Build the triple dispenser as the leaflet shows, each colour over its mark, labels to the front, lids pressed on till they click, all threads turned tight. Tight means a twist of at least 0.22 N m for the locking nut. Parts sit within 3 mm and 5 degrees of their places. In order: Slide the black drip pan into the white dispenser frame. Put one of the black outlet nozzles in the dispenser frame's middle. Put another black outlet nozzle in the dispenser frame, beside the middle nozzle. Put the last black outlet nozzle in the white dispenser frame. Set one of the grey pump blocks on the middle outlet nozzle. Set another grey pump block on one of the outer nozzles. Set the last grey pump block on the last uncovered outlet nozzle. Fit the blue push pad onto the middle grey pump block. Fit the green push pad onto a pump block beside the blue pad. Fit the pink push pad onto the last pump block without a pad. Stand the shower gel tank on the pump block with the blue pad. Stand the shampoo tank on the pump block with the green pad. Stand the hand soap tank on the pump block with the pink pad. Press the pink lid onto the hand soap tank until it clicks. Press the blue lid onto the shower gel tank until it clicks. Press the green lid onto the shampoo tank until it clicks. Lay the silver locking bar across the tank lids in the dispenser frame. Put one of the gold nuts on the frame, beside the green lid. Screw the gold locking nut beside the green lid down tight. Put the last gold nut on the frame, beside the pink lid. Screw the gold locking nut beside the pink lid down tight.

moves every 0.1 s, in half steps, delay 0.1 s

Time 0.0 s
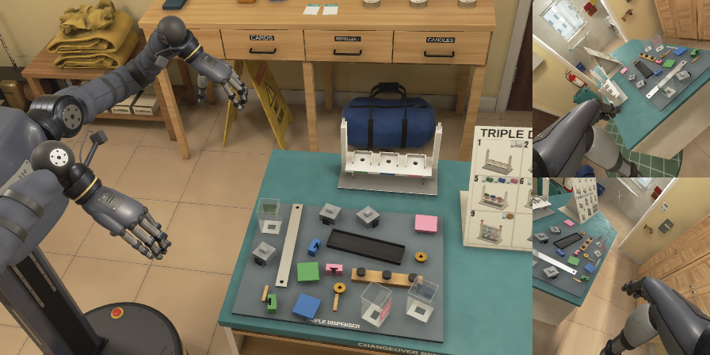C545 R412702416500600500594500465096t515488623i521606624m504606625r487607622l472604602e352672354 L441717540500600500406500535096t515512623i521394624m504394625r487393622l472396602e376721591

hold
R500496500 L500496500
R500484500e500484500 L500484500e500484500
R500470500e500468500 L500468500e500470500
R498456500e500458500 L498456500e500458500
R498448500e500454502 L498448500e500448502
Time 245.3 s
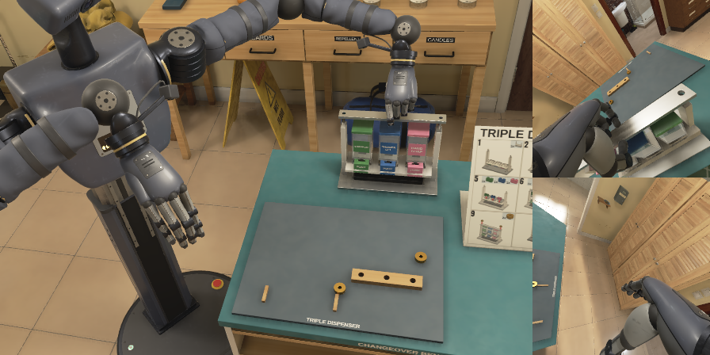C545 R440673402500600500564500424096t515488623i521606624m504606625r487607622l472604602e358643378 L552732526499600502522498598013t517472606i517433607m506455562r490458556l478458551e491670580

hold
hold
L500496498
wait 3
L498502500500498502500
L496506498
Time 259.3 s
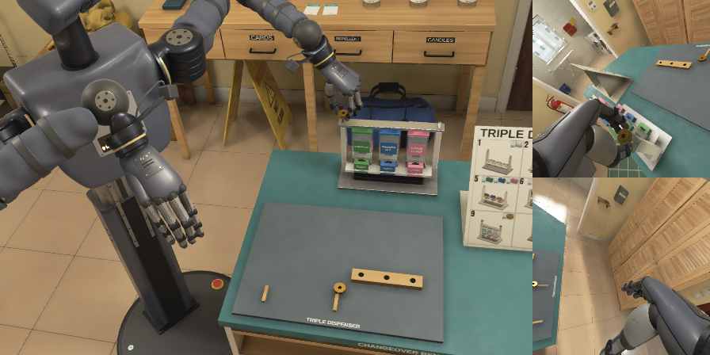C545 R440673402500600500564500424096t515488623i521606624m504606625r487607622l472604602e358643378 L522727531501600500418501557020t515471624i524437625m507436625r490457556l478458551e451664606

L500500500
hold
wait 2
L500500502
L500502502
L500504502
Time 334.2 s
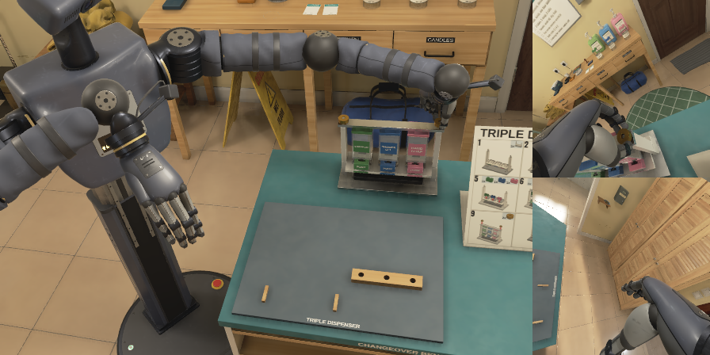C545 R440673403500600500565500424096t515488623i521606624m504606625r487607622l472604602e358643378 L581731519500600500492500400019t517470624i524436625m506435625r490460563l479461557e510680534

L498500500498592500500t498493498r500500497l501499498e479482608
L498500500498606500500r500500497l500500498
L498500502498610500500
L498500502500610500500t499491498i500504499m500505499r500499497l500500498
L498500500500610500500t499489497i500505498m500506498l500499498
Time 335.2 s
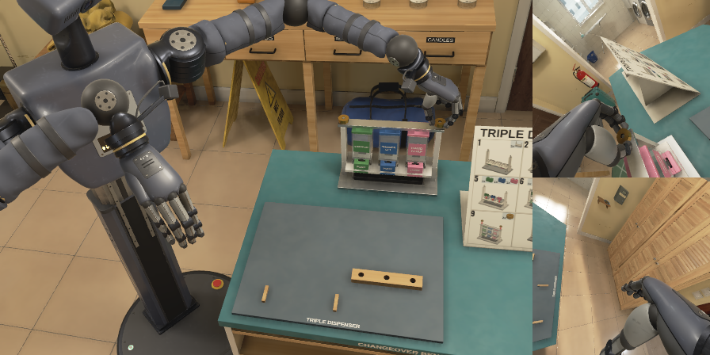C545 R440673402500600500564500424096t515488623i521606624m504606625r487607622l472604602e358643378 L581731519499600501403499526019t516469624i524436625m506435625r490459557l478459551e495672575

L502500502498572500500
L502500502500574500500
L504500502500576500500
L504500502498574500500
L504500500498568500500
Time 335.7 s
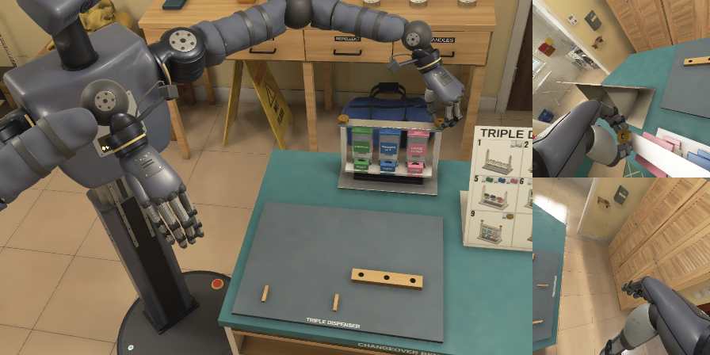C545 R440673402500600500564500424096t515488623i521606624m504606625r487607622l472604602e358643378 L581731519500600501442499582019t516470624i524436625m506435625r490458556l478458551e497674571

L504500500498562500500e534516431
L506500499500560500500
L504500500500546502500t498494499i500502500m500503499r500499500
L502498498500522502500t499500500i500501500m499500500r500500499
Lt499502500i500499500m500498500r500501500
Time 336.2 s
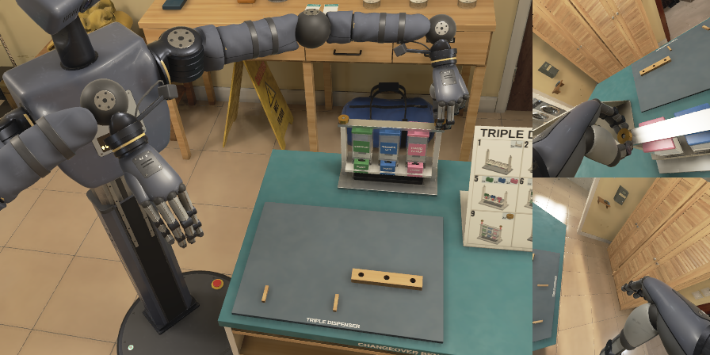C545 R440673402500600500565500424096t515488623i521606624m504606625r487607622l472604602e358643378 L581731519501600500494500600020t517470624i524436625m506435626r490458556l478458551e506678553

Lt499502500i500497500m500497500r500501500
Lt499503500i500496500m500496500
Lm500496500r500499500
hold
Lt499502500i499499500r500502502l500502504
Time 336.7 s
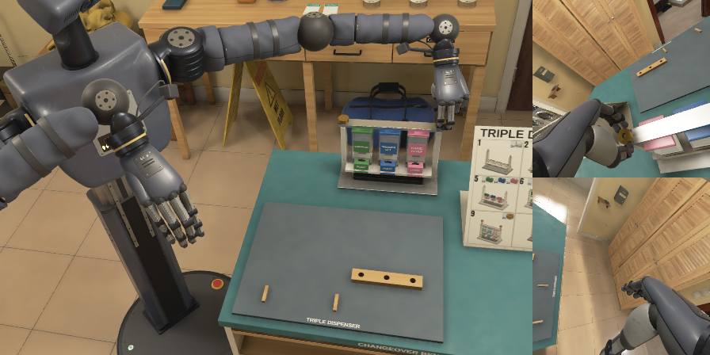C545 R440673402500600500564500424096t515488623i521606624m504606625r487607622l472604602e358643378 L581731519500600500496500600028t517474624i524432626m506431626r490459556l478458551e506678551

L500500500500496500500r500501506l500501503
L500500502500476500500r500501505
L500500502500454500500i500499500l501500502
L496500502500444500500t499500500r500500502l500500502
L496500500498438500500m501500500r500500502l500500503
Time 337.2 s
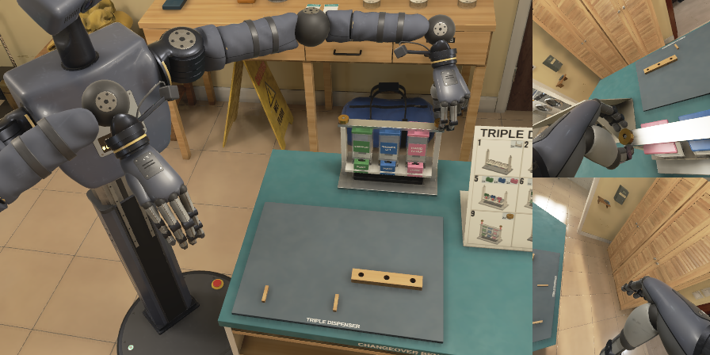C545 R440673402500600500564500424096t515488623i521606624m504606625r487607622l472604602e358643378 L582731519500600501479499598031t516476624i523431626m506430626r490460561l478459554e504677559

L496500498498430500500r500500502l500500502
L498500498500426500500r500500502
L498500498500426498500r500500502l500500501
L500500498500426498500r500500502l500500501
L500500498498426500500r500500502
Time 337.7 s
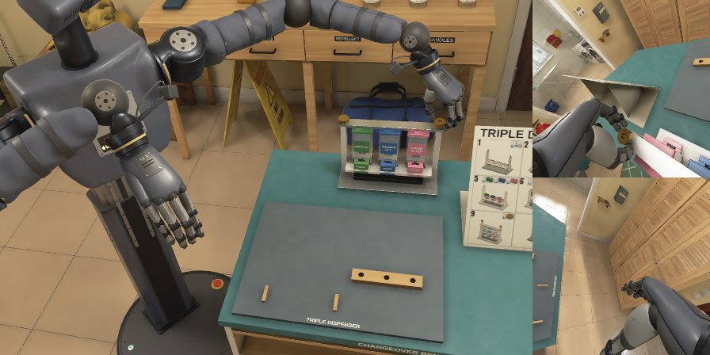C545 R440673402500600500564500424096t515488623i521606624m504606625r487607622l472604602e358643378 L581731519500600501425499566031t515476624i524430626m507430626r490460564l478460557e496672574

L500500498498424500500l501500501
L500498500500420500500
L502498498500414500500l501501501
L502498498500406500500
L502500498500396500500e537520439
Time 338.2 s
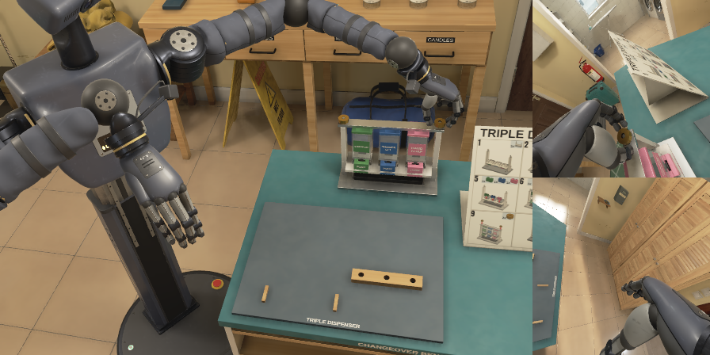C545 R440673402500600500564500424096t515488623i521606624m504606625r487607622l472604602e358643378 L581731519499600500400499500031t515476624i524430626m507430626r490460566l479460559e496673573

L502500498502390500500l500501501
L502498498502388500500
L500502498502388502500
L500502498500390502500t500497500i500503500m500503500e532514383
L498500498500408502500t500495500i500506500m500506500
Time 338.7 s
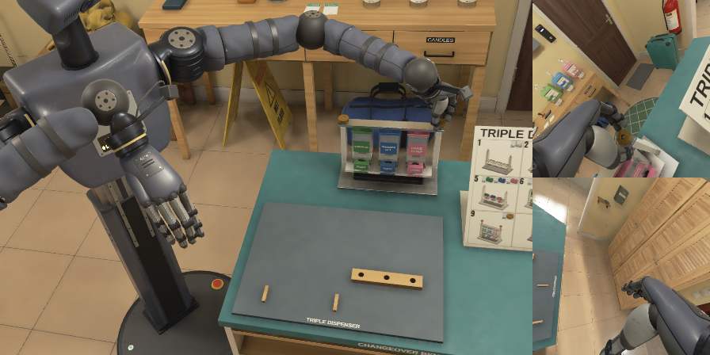C545 R440673402500600500564500424096t515488623i521606624m504606625r487607622l472604602e358643378 L582731519501600499445500416031t515476624i524430626m507430626r490460566l479461560e506679552

L498498500502430502500t500495500
L496500500500442502500t500495500i500506500m500501500
L498500498500448502500t500499500i500501500m500502499
L498500498500462502500t500494498i500503499m499504498r500500499l500499499
Lt501490497i499504498m499507498r500500497l501500497
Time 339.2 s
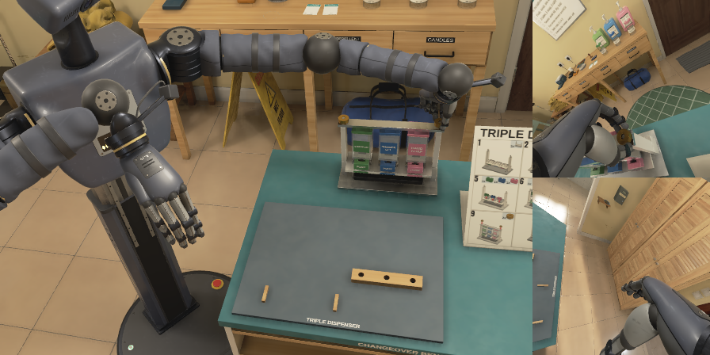C545 R440673402500600500564500424096t515488623i521606624m504606625r487607622l472604602e358643378 L582731519500600499509499400022t515472625i524436626m507433626r490460566l479461560e510679526

L498500498500510500500t501488496i499507497m499508497
L498500500500534500500r500500497l501499497
L498498500500548500500t500492498i499507499r500500497l501499497
L498498500500552500500t499494498i499505499m500505498r500500497
L498498498500564500500t499493498r500500497l500500498e489492587
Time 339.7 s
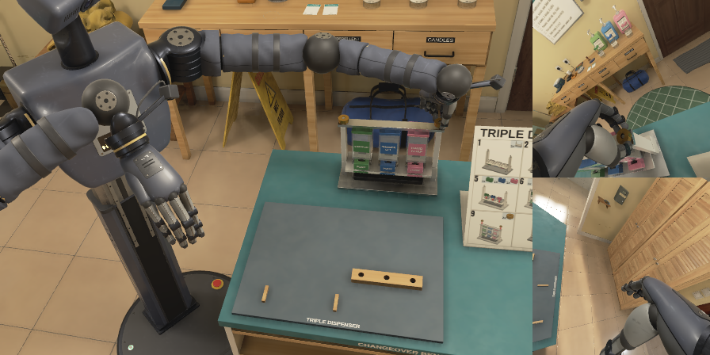C545 R440673403500600500565500424096t515488623i521606624m504606625r487607622l472604602e358643378 L582731519500600500495500400019t516470624i524436625m506435625r490460562l479460556e510680532

L498498498500586500500r500500497l500500498
L498498500498602500500l500500498
L496498500498610500500r500499497l500499498
L496498500500610500500
L498500500500610500500t499490498i499505499m501505499l500499499
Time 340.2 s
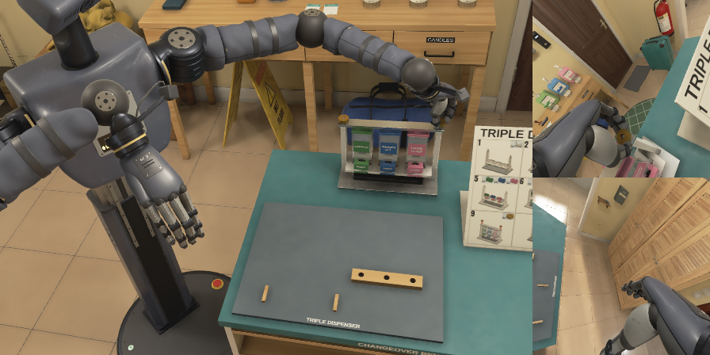C545 R440673402500600500564500424096t515488623i521606624m504606625r487607622l472604602e358643378 L581731519500600500425500434020t516471624i524437625m506435625r490460558l479460553e504677559

L498498500498606500500t498489497i499506498m500506498r500499499l500499499
L498498502498596500500t498488497
L500500502498588500500r499499499
L500500502498580500500t499489497r499499499
L502500502500574500500
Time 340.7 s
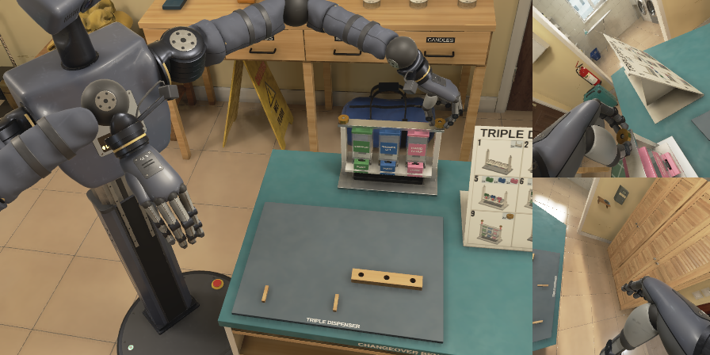C545 R440673402500600500564500424096t515488623i521606624m504606625r487607622l472604602e358643378 L581731519500600501402499522019t515470624i524437625m506435625r490458557l478458551e495672575

L502500504500570500500
L502500504498572500500
L504500502498574500500
L504498502498574500500
L504498502498570500500
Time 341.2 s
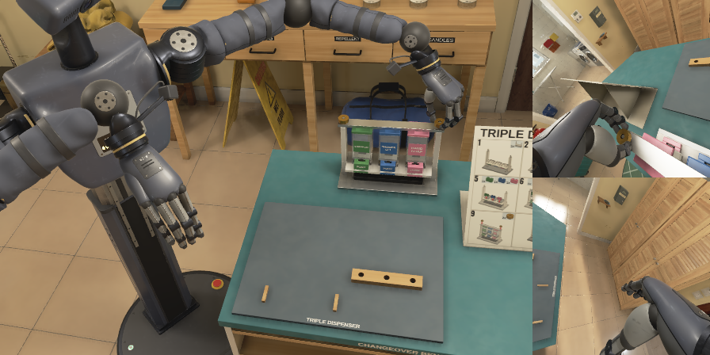C545 R440673402500600500564500424096t515488623i521606624m504606625r487607622l472604602e358643378 L581731519500600501438499578019t516470624i524437625m506435625r490458556l478458551e497673572

L504500502500564500500e538516434
L504500500500560502500t497489497r500499500
L504498500500554502500t498492498i499504499m500504499
L504498500498532502500t499498500i500501500m500501500r500500499
L502498498498512500500t500501500i500499500m500499500r500501500
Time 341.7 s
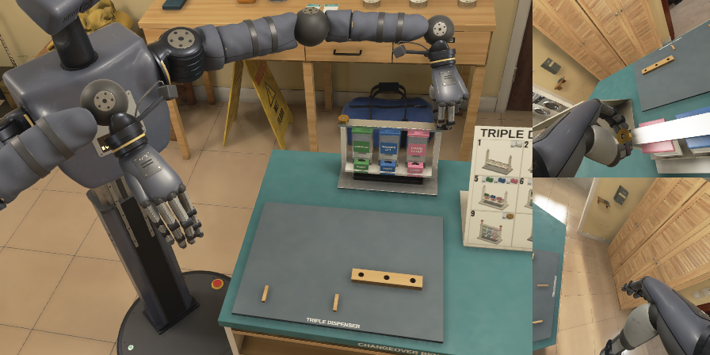C545 R440673402500600500564500424096t515488623i521606624m504606625r487607622l472604602e358643378 L581731519500600501491499600020t517470624i524436625m506435625r490457556l478458551e505678554

L502498500500502500500t499502500i500498500m500497500
Lt498503500i500497500m500496500
Li500497500m500496500
Lt500502500m500498500
Lt500501500r500500502l500501501
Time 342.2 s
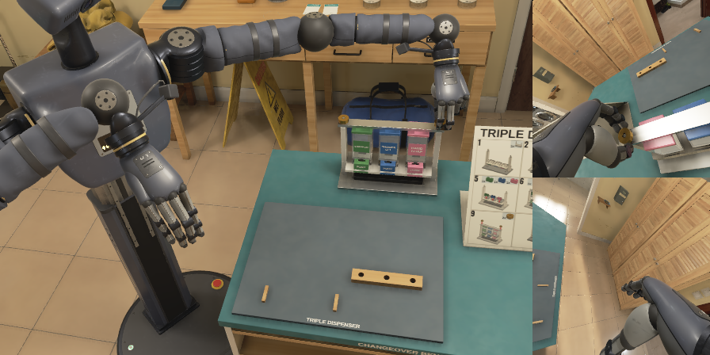C545 R440673402500600500565500424096t515488623i521606624m504606625r487607622l472604602e358643378 L582731519501600500497500600027t516474625i524433625m506432625r490458556l478458551e507678551

Lt499501500i500499500r500500504l500502504
L500500500500484500500t499501500r500501503l500501503
L500500500500460500500i500499500r500501506l501501505
L498500502500446500500r500501505l501501504
L496498500498440500500l501501504
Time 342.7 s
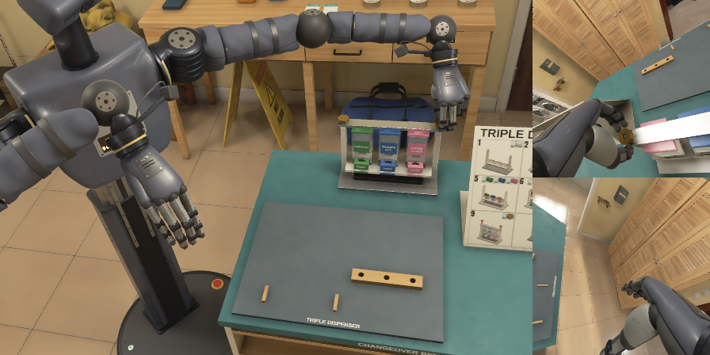C545 R440673402500600500564500424096t515488623i521606624m504606625r487607622l472604602e358643378 L582731519500600501483499599030t516475625i524431625m506431625r490459560l478460555e504678558

L496498498498434500500r500500502
L498500498500430500500r500500502l500500502
L498500498500428500500
L498500498500428498500
L500500498498428498500
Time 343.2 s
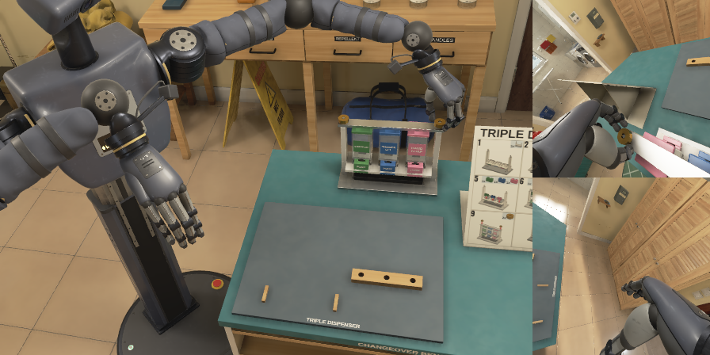C545 R440673402500600500564500424096t515488623i521606624m504606625r487607622l472604602e358643378 L581731519499600501430499571030t516476624i524431625m506431625r490460566l479461559e496673573

L500498498498428500500
L500498498500424500500
L502500498500418500500
L502500498500412500500
L502500498500402500500
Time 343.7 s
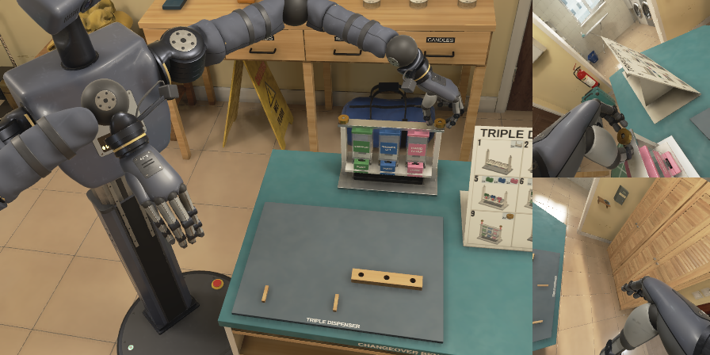C545 R440673402500600500564500424096t515488623i521606624m504606625r487607622l472604602e358643378 L581731519500600500400500510030t516476624i524431625m506431625r490460566l479461560e496673574

L502500498500392500500e542518428
L500500500502388500500
L502496498502388500500
L500502498500388502500
L498500498500396504500t499495500i500505500m500505500
